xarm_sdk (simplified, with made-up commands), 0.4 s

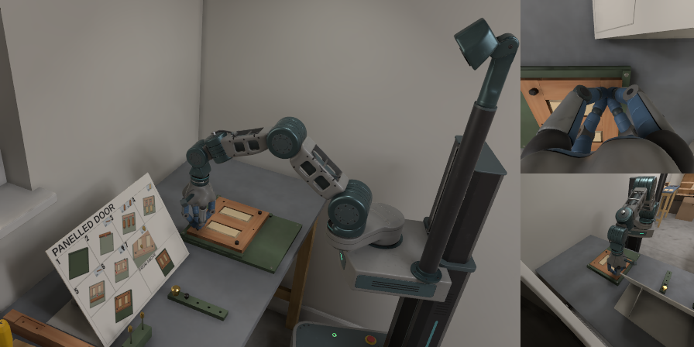R 646 -14 864, 0 0 -100, 45 -89 0, 4, tips 0 -11 159, 11 0 159, 0 12 159, -11 0 159. Base. Camera 418 1279 1850, 3 -86 -51, -99 -9 10
arm.set_servo_cartesian([645.9, -14.1, 864.4, 179.9, 0.0, 26.9])
arm.set_gripper_position(19)
arm.move_thumb(0.0, -11.0, 159.5)
arm.move_index(11.1, 0.0, 159.2)
arm.move_middle(0.0, 11.5, 159.4)
arm.move_ring(-11.0, 0.0, 159.1)
base.move(0.0, 0.0, 0.0)

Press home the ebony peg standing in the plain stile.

arm.set_servo_cartesian([646.2, -14.1, 850.6, 179.9, 0.0, 26.9])
arm.set_gripper_position(0)
arm.move_thumb(0.0, -0.9, 154.4)
arm.move_index(-2.2, 0.0, 153.3)
arm.move_middle(0.0, -0.6, 153.4)
arm.move_ring(1.2, 0.0, 153.2)
